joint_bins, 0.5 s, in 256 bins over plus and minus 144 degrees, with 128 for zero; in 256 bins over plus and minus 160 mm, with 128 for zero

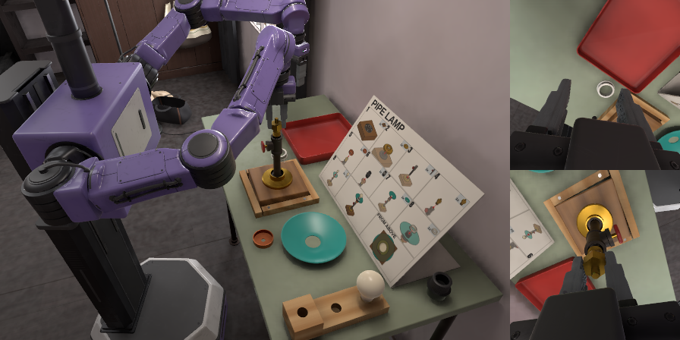R joints 95 -5 107 67 -40 -136 -150, 478 106 1007, 0 0 -100, -100 -6 0, 26. L joints 135 58 49 87 76 109 -151, 529 391 992, 0 0 -100, 69 -73 0, 59. Torso joints 669. Base. Camera 491 -720 1545, -7 76 -65, 100 5 -5

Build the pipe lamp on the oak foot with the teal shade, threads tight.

127 128 128 128 126 129 127 4 128 128 128 128 128 128 128 159 128 128 128 128
